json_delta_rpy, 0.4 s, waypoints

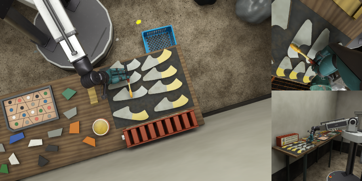R 602 -217 871, 76 58 -31, -35 -5 -94, 6, tips 15 37 122, 21 58 122, 4 56 123, -12 55 119, -28 55 107. Base. Camera 727 -356 2144, -4 8 -100, 90 44 0

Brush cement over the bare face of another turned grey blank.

{"arm": {"position": {"x": -0.5, "y": 1.1, "z": -11.5}, "rotation": {"roll": -0.4, "pitch": -0.3, "yaw": 0.0}, "grip": 0.00, "thumb": {"thumb_x": 0.3, "thumb_y": 16.0, "thumb_z": -6.1}, "index": {"index_x": -0.4, "index_y": -7.2, "index_z": -2.0}, "middle": {"middle_x": 0.5, "middle_y": -5.0, "middle_z": -2.0}, "ring": {"ring_x": -0.2, "ring_y": -1.5, "ring_z": -0.6}, "little": {"little_x": 0.1, "little_y": 0.4, "little_z": 0.4}}, "base": {"forward": -0.1, "left": 0.0, "turn_left": 0.0}}
